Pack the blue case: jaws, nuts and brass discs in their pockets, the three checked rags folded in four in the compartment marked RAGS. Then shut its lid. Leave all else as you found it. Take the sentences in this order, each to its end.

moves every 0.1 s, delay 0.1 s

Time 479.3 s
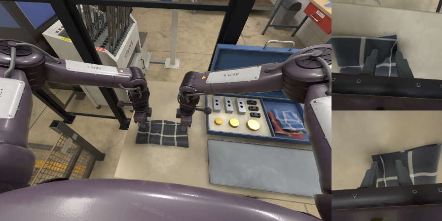C556 R522659334500600498488498401033e573547301 L471659338500600499512501599034e415549311 E507556

R502500510509500499500 L500499509509500499500e498496499
R502499511507500499503 L501498510507500499500
R502495509505500499500 L501495508505500500500
R502491507504500500500 L500491506503500500500
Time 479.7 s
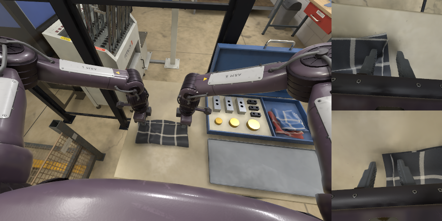C556 R523658338502600509488509401040e574545300 L471658342501600510512490599038e414547310 E507556

R502488503e501490499 L500488503
R502486501500500500500e498491500 L500486501500500500506
R501487499 L500488500
R502490499 L500490500
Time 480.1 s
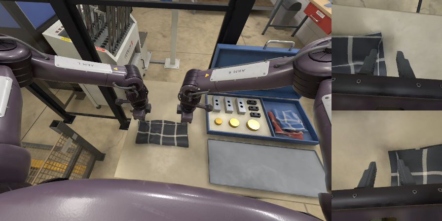C556 R524654340502599511488511401040e575542300 L471654343501599511512489599038e413545310 E507556

R502493500499500500500 L500493499
R501495500 L500495499499500500506
L500497499499500500496
hold
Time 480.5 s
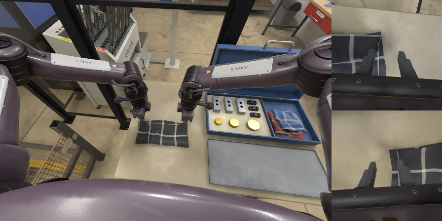C556 R524651340502600510488510401040e575541300 L471651343501600510512490599044e413544309 E507556

hold
hold
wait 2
R502498498500498500500 L500499498500502500500
R504497497500496500500 L500499497500505500500
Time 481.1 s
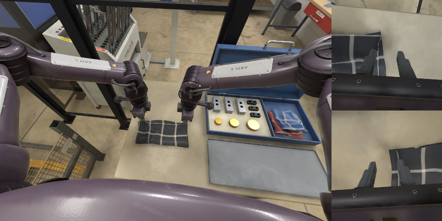C556 R524651340501600510489510401040e576541300 L471651343501600509513490599040e412544309 E507556

R507495495499494500500 L500498495500508501500
R509493494499491500503 L499498494499510501500
R511491493498488500500 L499498493498513501500
R513491492498486500500 L498497492498516501500
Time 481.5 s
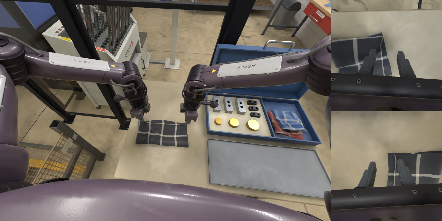C556 R528649338501600508503508400040e579538298 L470651341501600508528492596040e412543309 E507556

R514490492498486500500 L498497492498517501500
R514490491498486499495 L498497492498517501503
R514490491498485499500e507487494 L498498491498517501500
R514490491497485500500 L498498491498517501500
